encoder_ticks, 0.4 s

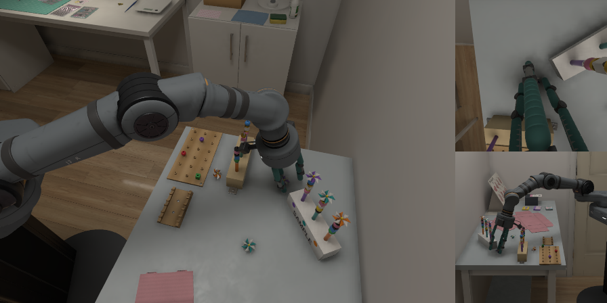R joints 34 -44 68 47 -18 54 -23, 788 2 24, 33 1 -94, 33 -94 11, 53. Torso joints 693. Base. Camera 536 -385 647, 12 63 -77, 99 -17 1
2433,1551,2819,2581,1844,2660,1791,53,693,0,0,2048

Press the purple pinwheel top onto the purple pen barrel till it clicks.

2375,1623,2822,2545,1831,2730,1748,53,693,0,0,2048
